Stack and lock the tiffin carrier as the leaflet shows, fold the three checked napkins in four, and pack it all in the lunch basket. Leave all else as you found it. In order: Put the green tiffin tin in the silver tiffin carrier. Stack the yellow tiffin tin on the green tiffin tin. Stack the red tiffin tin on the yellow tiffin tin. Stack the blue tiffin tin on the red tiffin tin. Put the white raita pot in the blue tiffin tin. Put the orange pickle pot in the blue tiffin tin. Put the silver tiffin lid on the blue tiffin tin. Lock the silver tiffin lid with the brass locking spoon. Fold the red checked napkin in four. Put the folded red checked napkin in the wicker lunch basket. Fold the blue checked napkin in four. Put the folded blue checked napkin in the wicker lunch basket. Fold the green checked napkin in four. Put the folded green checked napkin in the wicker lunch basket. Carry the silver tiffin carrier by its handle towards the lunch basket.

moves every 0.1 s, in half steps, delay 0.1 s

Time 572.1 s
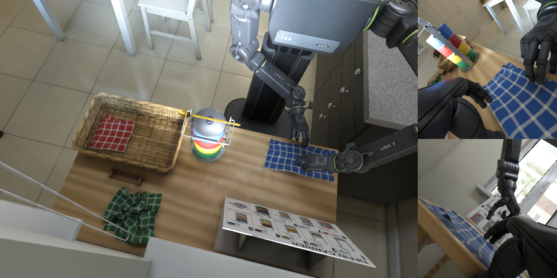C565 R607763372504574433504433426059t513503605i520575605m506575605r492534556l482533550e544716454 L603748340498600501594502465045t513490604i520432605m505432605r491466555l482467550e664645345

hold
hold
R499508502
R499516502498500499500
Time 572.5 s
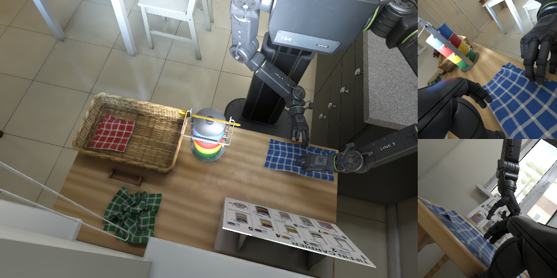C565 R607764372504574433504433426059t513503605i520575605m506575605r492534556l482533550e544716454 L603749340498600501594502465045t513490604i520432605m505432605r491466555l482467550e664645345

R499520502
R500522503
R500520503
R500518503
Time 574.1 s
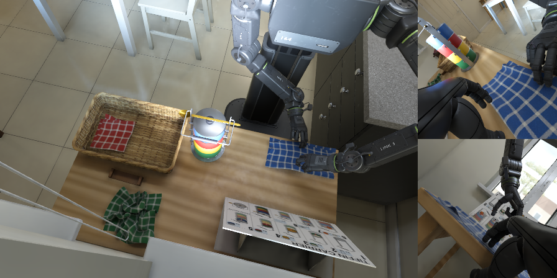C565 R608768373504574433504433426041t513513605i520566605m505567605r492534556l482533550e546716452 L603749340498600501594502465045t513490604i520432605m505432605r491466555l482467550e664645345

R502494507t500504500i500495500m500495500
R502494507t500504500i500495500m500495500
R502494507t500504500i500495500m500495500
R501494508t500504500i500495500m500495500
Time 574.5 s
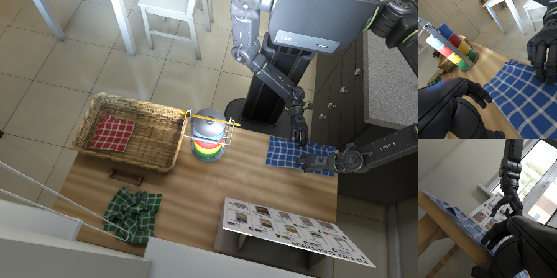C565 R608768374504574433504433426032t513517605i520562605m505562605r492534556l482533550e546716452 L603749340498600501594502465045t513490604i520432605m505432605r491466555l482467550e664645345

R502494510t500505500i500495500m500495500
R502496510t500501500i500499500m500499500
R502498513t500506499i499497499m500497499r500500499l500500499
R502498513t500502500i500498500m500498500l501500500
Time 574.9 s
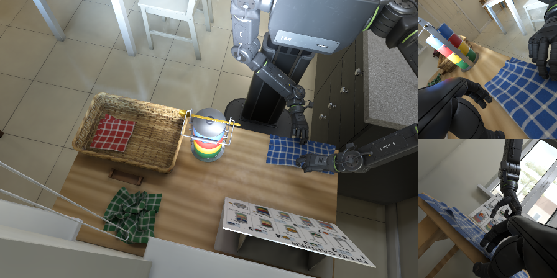C565 R608767375504574433504433426024t513521605i520558605m505558605r492534556l482533550e546716453 L603749340498600501594502465045t513490604i520432605m505432605r491466555l482467550e664645345

R501498514t500504499m500498499
R502498513t500507498i500496499m500496499r500500498l500500499
Rt500499500i500499500m500499500r500500501l500499500
R500500506r500500501
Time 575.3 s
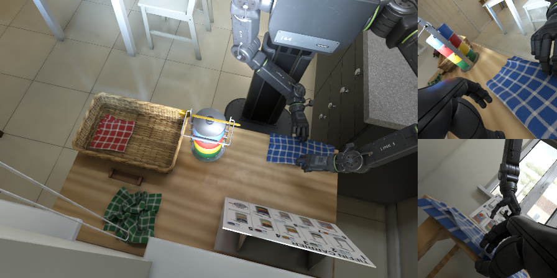C565 R609767377504574433504433426015t513527603i520555605m505555605r492534554l482533549e546716455 L603749340498600501594502465045t513490604i520432605m505432605r491466555l482467550e664645345

Rl500500501
hold
Ri499500500
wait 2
R498498499t500502500i500499500m500499500 L499504507
Rt500507499i500496499m500497499r500500498l500500499 L500510513
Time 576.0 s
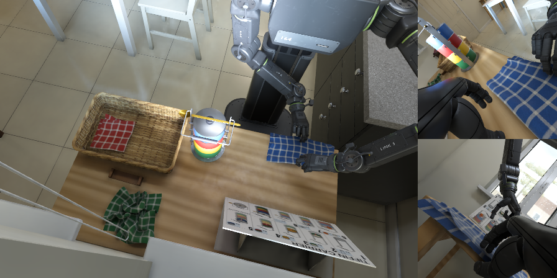C565 R609767378504574433504433426021t513523604i519556605m505556605r492534556l482533550e546716455 L603749340498600501594502465045t513490604i520432605m505432605r491466555l482467550e664645345

R500496497t500504500i501496500m500496500r499500500l501500500 L500516518500498503500
R500496497t500503499i500498499m500498499 L499522523
R500496497t500506498i500496499m500496499r500500498l500500498 L500526528502496501500
R500496497t501508498i499495499m500495499l500500498 L500526528
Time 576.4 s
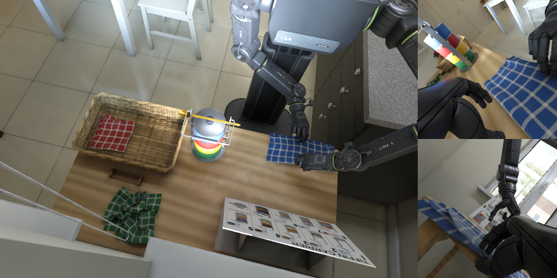C565 R609766377504574433504433426012t513528604i520553605m505553605r491534555l482533550e546716455 L604752343497600501594503466045t513490604i520432605m505432605r491466555l482467550e665649346

R500494497 L500526528
R498494499r500500498l501500498 L498526524499498502500
R498496499t500504499i500497499m499497499r500500498 L499526520
R498496499i500497499r500500498l501500498 L500524516
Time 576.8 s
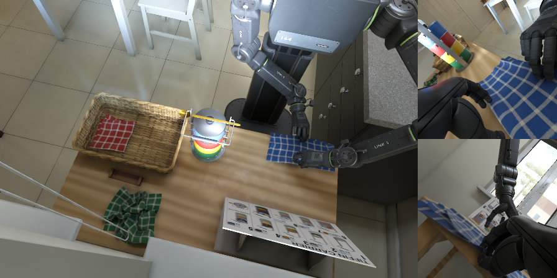C565 R609766376504574433504433426003t514534602i519549605m506550604r492534553l482533548e546716455 L603756347497600501594503467045t513490604i520432605m505432605r491466555l482467550e666652347

Ri500497499r500500498l500500498 L500522513
R498498499m500498499r500500498 L499522510
Rt500503499r500500498l500500498 L498520506500500500500
Rm500498499r500501498l500501498 L498518506
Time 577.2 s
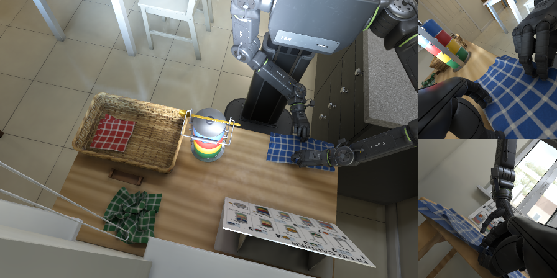C565 R609765376504574433504433426001t513535602i520548604m505549604r492534550l482533545e546716455 L604760349496600501595504468045t513490604i520432605m505432605r491466555l482467550e666656347

L499512504
L499508504
Rr500501499l500501499 L499506502
Ri499497499 L499504502
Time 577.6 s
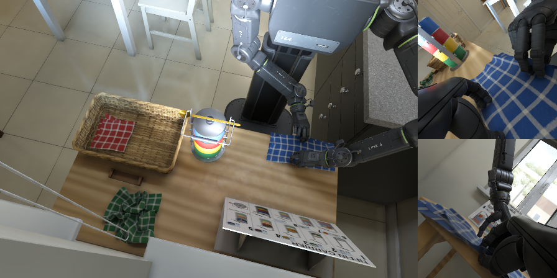C565 R609765376504574433504433426001t513535602i520548604m505548604r492534548l482534543e546716454 L603763350496600501595504468045t513490604i520432605m505432605r491466555l482467550e665659348

L499504502
Rr499501499
Lt499500500
Lt499499500i500501500m500501500
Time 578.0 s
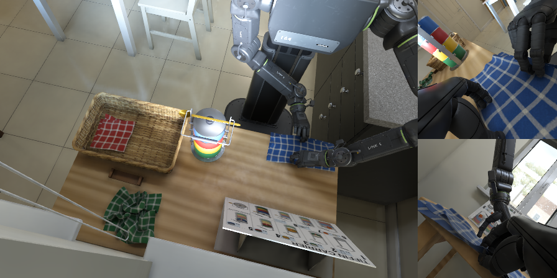C565 R609765376504574433504433426001t513535602i519548604m505548604r491536547l482535543e546716454 L603763350497600501595503468045t513490604i520432605m505432605r491466555l482467550e665659348

Lt499499501
Lt500497501i500503500m500502500
Lt500495500
Lt500491499i499504500m500504499r500500498l500500498
Lt500488499i499504500m500505499l501500498
Lt500488499i499504500m500505499r500500498
Lt501490499i500505500m500504500r500500498l501499498
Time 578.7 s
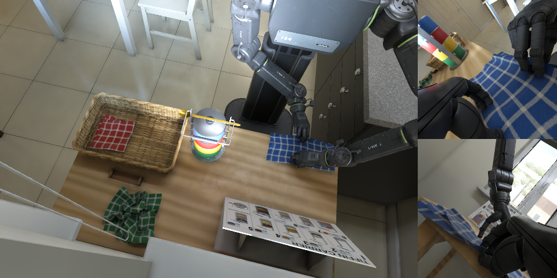C565 R609765376504574433504433426001t513535602i519548604m505548604r491536547l482535543e546716454 L604763350497600501595503468036t513485604i520436605m505436605r491466554l482467549e665659348

Lt501492499i500505500m500504500r500500498
Lt500496499r500500498l500500498
Lt500499500m500503500r500500498l500500498
Lt500501501r500500498
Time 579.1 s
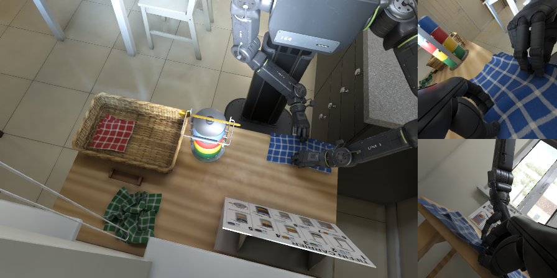C565 R609765376504574433504433426001t513535602i519548604m505548604r491536547l482535543e546716454 L603764350497600501595504468021t513475603i519442605m505441604r492466552l482466546e665659348

Lt500502501r500499499
Lm500500501
Lt500504501i500499500m500498501r500500502l500500501
Lt500506501i501498500r500500503
Lm500498500r500500503l500501504
Lt500507501m500498500r500499503
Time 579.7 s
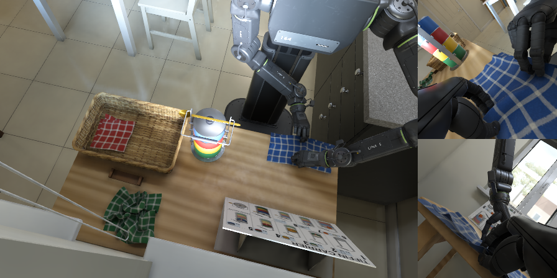C565 R609765376504574433504433426001t513535602i519548604m505548604r491536547l482535543e546716454 L603764350496600501595504468022t513476603i520441605m505441605r492466552l482466546e665659348

Lt499508501i500499500r500500502l500500503
Lt500504501i500501500m500501500
Lt500499501r500501501
Lt500494499i499504499m500504499r500500499l501500499
Lt501491498i499505499m500505498r500500498l501500498
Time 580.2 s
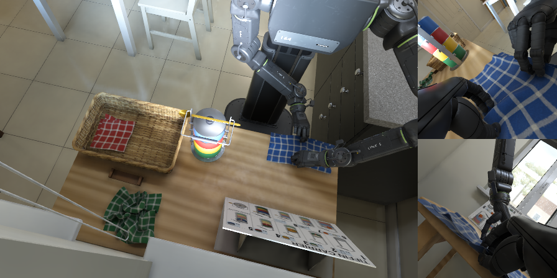C565 R609765376504574433504433426001t513535602i519548604m505548604r491536547l482535543e546716454 L603764350496600501595504468024t513477604i520441605m505441605r492466555l482467550e665659348

hold
Li500503500r500500498l500500498
Lt500497500i500502500m500502500r500500498l500500498
Li500502500r500500498
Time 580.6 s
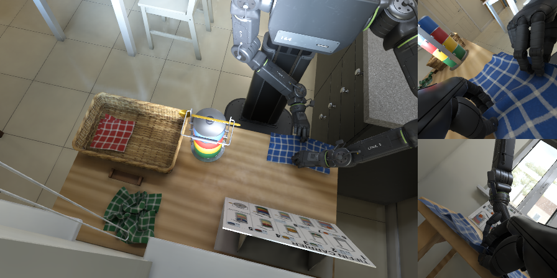C565 R609765376504574433504433426001t513535602i519548604m505548604r491536547l482535543e546716454 L603764350496600501595504468011t514469602i519446604m505446603r492466552l482467547e665659348

Lt500498500i500502500m500502500r500500498l501499498
Lt500497500i500503500m500502500r500500498
Lm500503500r500500498l500500498
Li500503499r500500498l500500498
Li500502500
Lt499501500r499499499l500499499
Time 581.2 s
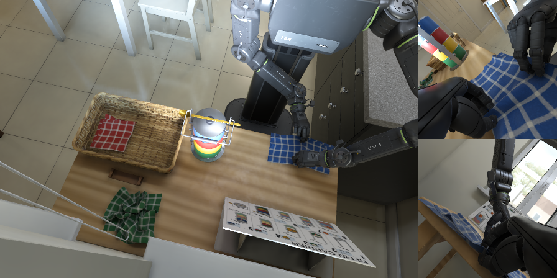C565 R609765376504574433504433426001t513535602i519548604m505548604r491536547l482535543e546716454 L603764350496600501595504468004t514466603i520449604m505450604r492466548l482466543e665659348

Lt499502501i500500501m500500501l500499501
Lt499503501m500499501r500499501l500500502
Lr500500503
Lt500501500m500501500l500501502
Lt500496499i500503499m500503499
Lt500494498m500504499r500499499l500500499
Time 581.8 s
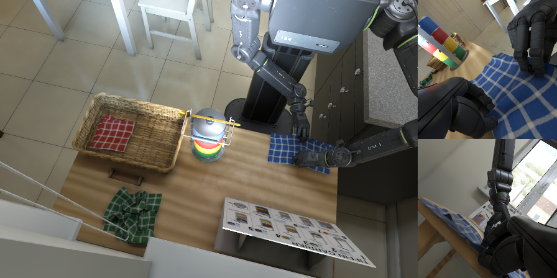C565 R609765376504574433504433426001t513535602i519548604m505548604r491536547l482535543e546716454 L603764350496600501595504468006t513468603i519450605m505449604r492465550l482466545e665659348

Li500503499r500500498
Lr500500498
Lt501496499i499503499r500499498l500499498
Lr500499498
hold
Lt500496499m500503499
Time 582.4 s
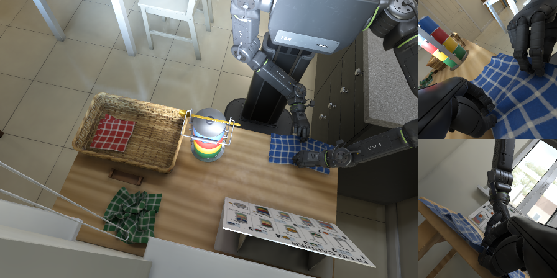C565 R609765376504574433504433426001t513535602i519548604m505548604r491536547l482535543e546716454 L603764350496600501595504468001t513465602i519451604m505451604r492464548l481465543e665659348

hold
Lt500495499
Li500503499
hold
Li500504499m499504499
R499498502
R499490502 L499498502t501495498
R499482502 L499494502t501494498
R499474502 L499488502
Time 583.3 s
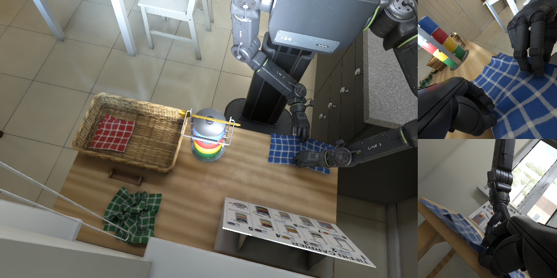C565 R609765376504574433504433426000t513535602i519548604m505548604r491536547l482535543e545716455 L603764350496600501595504468001t513465603i520452605m505452605r492464547l481465543e665659348

R499468502 L499482502i499504499
R499462502 L499476502
R497454500 L498470499
R497446497 L497462495
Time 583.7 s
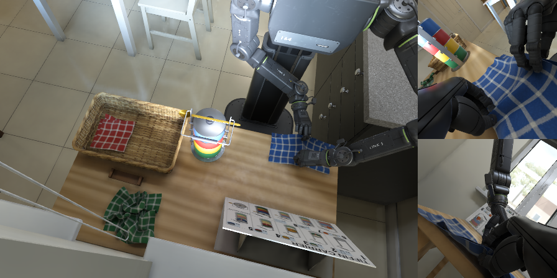C565 R609760376504574433504433426000t513535602i519548604m505548604r491536547l482535543e544716457 L603761350496600501595504468000t513465603i519452605m505452605r492464547l481465543e666657348

R495440493 L496454492
R496438492i500498500 L494448492
R495442490 L495446490
R494444492 L495446490
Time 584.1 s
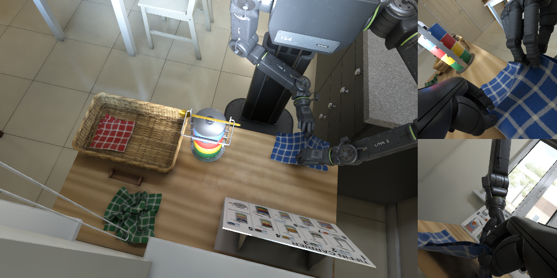C565 R609750375504574433504433426000t513535602i519548604m505548604r491536547l482535543e544715461 L603754349496600501595504468000t513465603i519452605m505452605r492464547l481465543e666650347

R494446492t500504499i500497499m500497500 L496448492e506458500
R495446493 L494448492e513462503
R496446492e505496510 L494446492e513464506
R495446490m500497499e511494515 L495446490e513464506
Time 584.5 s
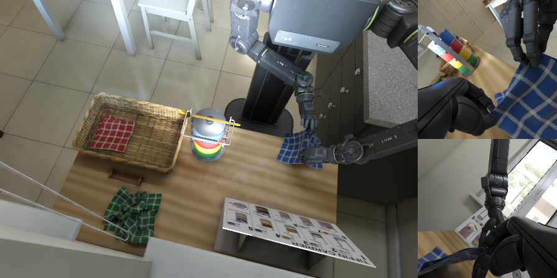C565 R608740373504574433504433426000t513535603i520547604m505548604r491536547l482535543e544714464 L602745347496600501595504468000t513465603i519452605m505452605r492464547l481465543e667642346

R494446492i499497499 L495446490e510466506
R491448492 L491448492e505466504
R484452494t500505498 L482452493e499468502
R466464497 L464464496
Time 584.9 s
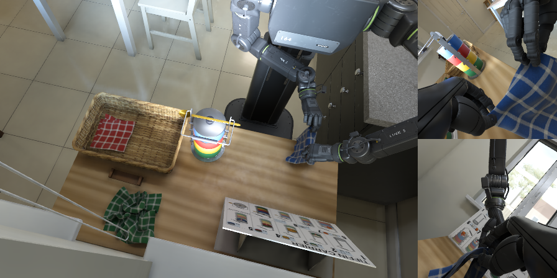C565 R607731371504574433504433426000t513535603i519547604m505547604r491536547l482535543e546713466 L602735345496600501595504468000t513465603i519452605m505452605r492464547l481465543e669636347

R448482503 L448480500
R436492504 L435492505
R432498506 L431498507
R431500507 L431500507
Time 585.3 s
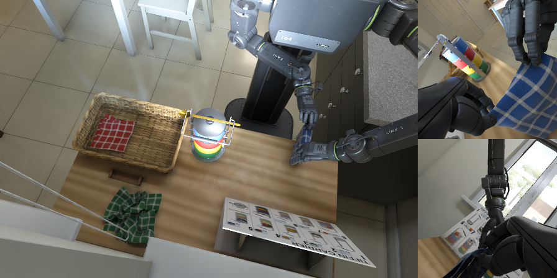C565 R600727371504574433504433426000t513535603i519547604m505547605r491536547l482535543e541712469 L594731344496600501595504468000t513465603i519452605m505452605r492464547l481465543e664633345

R431502507 L431500507
R431502507 L433500509
R432502506 L433500509
R432502506 L431500507
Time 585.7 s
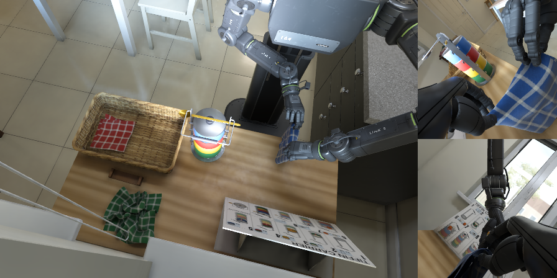C565 R588727371504574433504433426000t513535603i519547604m505547605r491536547l482535543e531711472 L582731345497600502594504467000t513465603i519452605m505452605r492464547l481465543e653633342

R432502506 L432502506
R432502506 L434502507
R432502506 L433500509
R434500507 L433500509
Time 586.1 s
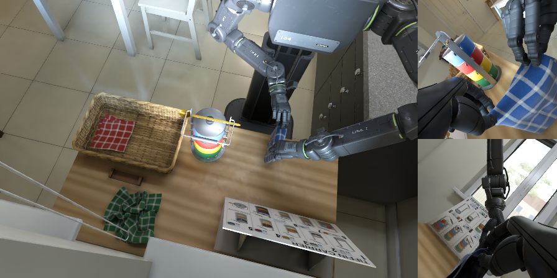C565 R576728372504574433504433426000t513535603i519547604m505547605r491536547l482535543e521709474 L570732346497600502595504468000t513465603i519452605m505452605r492464547l481465543e642634341

R435500508 L434500507
R444500508 L445500506
R456500505 L456500505
R476500503 L476498503
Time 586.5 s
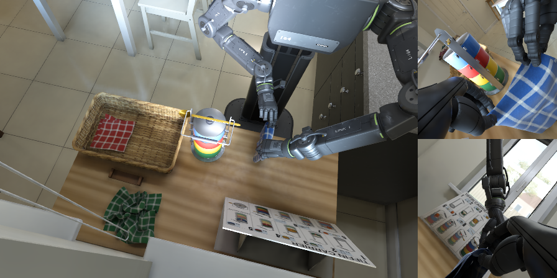C565 R564728373504574433504433426000t513535603i519547604m505547605r491536547l482535543e511705476 L559732347497600502595504468000t513465603i519452605m505452605r492464547l481465543e632635341

L490498502
hold
R502500501
hold
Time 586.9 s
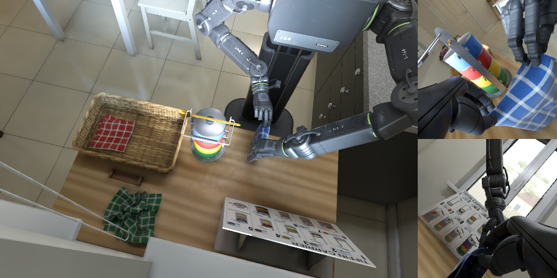C565 R561728373504574433504433426000t513535603i519547604m505547605r491536547l482535543e509703477 L556732347497600501595504468000t513465603i519452605m505452605r492464547l481465543e629635341

hold
hold
L504500501
L506500500
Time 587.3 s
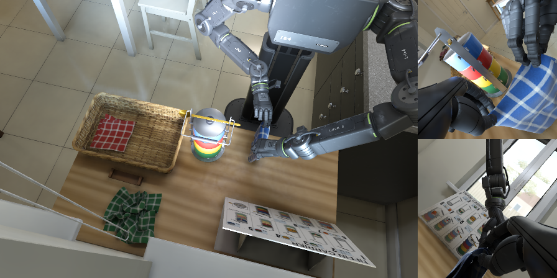C565 R561728373504574433504433426000t513535603i519547604m505547605r491536547l482535543e509704476 L556732347496600501595504468000t513465603i519452605m505452605r492464547l481465543e629635341

hold
hold
hold
hold
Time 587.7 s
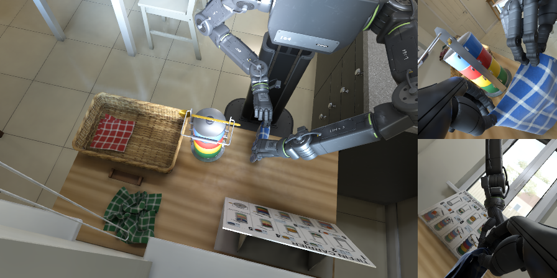C565 R561728373504574433504433426000t513535603i519547604m505547605r491536547l482535543e509704476 L556732347496600501595504468000t513465603i519452605m505452605r492464547l481465543e629635341

hold
hold
hold
hold
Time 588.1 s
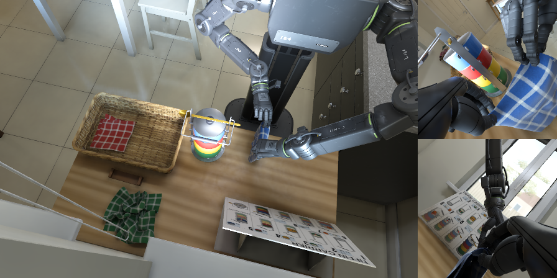C565 R561728373504574433504433426000t513535603i519547604m505547605r491536547l482535543e509704476 L556732347496600501595504468000t513465603i519452605m505452605r492464547l481465543e629635341

hold
hold
hold
hold
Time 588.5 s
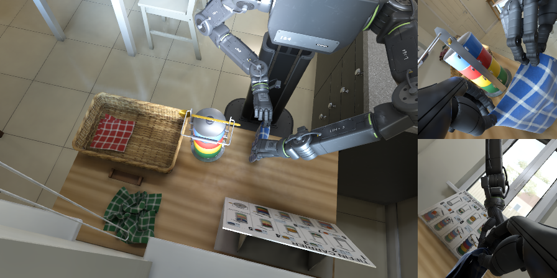C565 R561728373504574433504433426000t513535603i519547604m505547605r491536547l482535543e509704476 L556732347496600501595504468000t513465603i519452605m505452605r492464547l481465543e629635341

hold
hold
hold
hold
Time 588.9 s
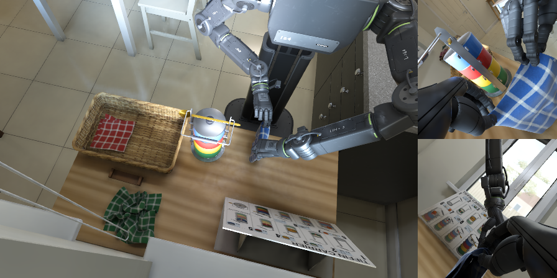C565 R561728373504574433504433426000t513535603i519547604m505547605r491536547l482535543e509704476 L556732347496600501595504468000t513465603i519452605m505452605r492464547l481465543e629635341

hold
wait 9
R502506501501500508500 L502504501
R504514501504500517500 L503510503
R507524501505500522500e508512488 L504518501
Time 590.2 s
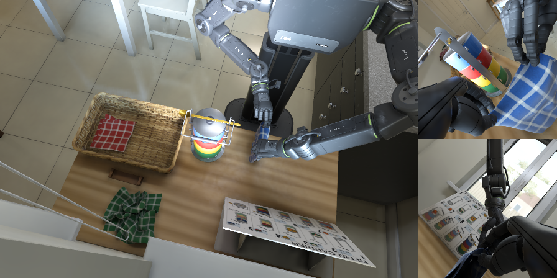C565 R561729373502574433505433426000t513535603i519547604m505547605r491536547l482535543e509704476 L556733347496600501595504468000t513465603i519452605m505452605r492464547l481465543e629635341

R511530499506500524500 L508524499
R522528495506500524500 L521524497502500504500
R535524493506498524500 L534518494502500507500
R545518493505500522500 L545514493502500510500
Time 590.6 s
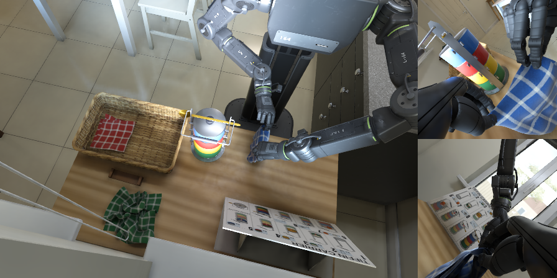C565 R563734372492576436514437424000t513535603i519547604m505547605r491536547l482535543e512706474 L558737346495600502594505468000t513465603i519452605m505452605r492464547l481465543e631639341

R550516493505500522500 L549510492504500511500
R550512490505500522500 L549510492504500511500
R550512490506498524500 L549510489504500511500
R547512490506500524500 L546512489504500511500
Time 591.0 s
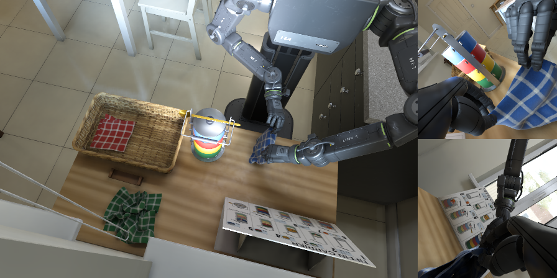C565 R571737371481576438523442422000t513535603i519547604m505547605r491536547l482535543e521710472 L566738345489599504594512468000t513465603i519452605m505452605r492464547l481465543e642645341

R547514490506500524500 L547514490504500511500
R546516492505500522500 L546518492505500512500
R546518492505498522500 L545520491504500514500
R543522492506500524500 L542524491506500515500
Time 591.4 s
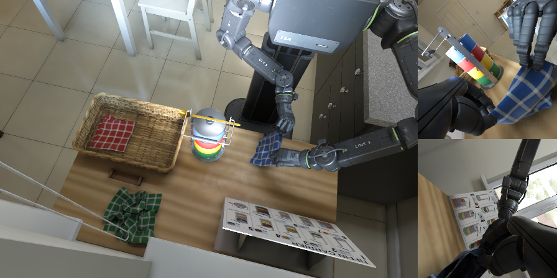C565 R579739369470574440531448420000t513535603i519547604m505547605r491536547l482535543e531713468 L574741343482598506593519468000t513465603i519452605m505452605r492464547l481465543e654652343

R541524492506500524500 L541528492506500515500
R539528494506500524500 L539528494507500516500
R539528494505500522500 L541528492504498517500
R539528494504500519500 L541530492504498517500
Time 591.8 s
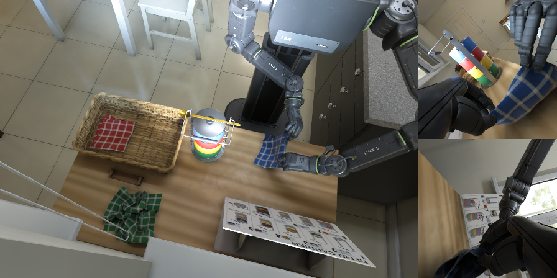C565 R587744367458571443538457418000t513535603i519547604m505547605r491536547l482535543e542714463 L582746341471595510590530469000t513465603i519452605m505452605r492464547l481465543e665663349

R539528494504498514500 L541530492504498517500
R538528493504498508500 L539530494506500515500
R535528493e519506461 L538530493506500515500
R532526493e511508459 L532528493506500515500
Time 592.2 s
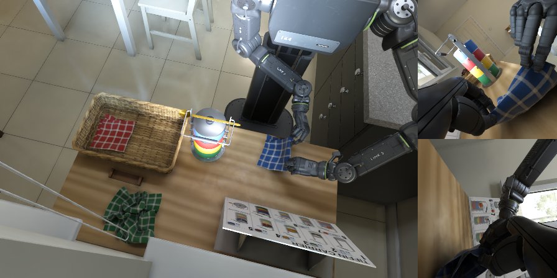C565 R593749366453569444541461418000t513535603i519547604m505547605r491536547l482535543e547715460 L588751340463592513587539470000t513465603i519452605m505452605r492464547l481465543e669669353

R527524496500500500500e505508460 L528524495504500514500
R524520497e508506465 L525522495504500514500
R522520495e507504467 L524522497504500511500
R523520498e509502468 L524522497504500511500
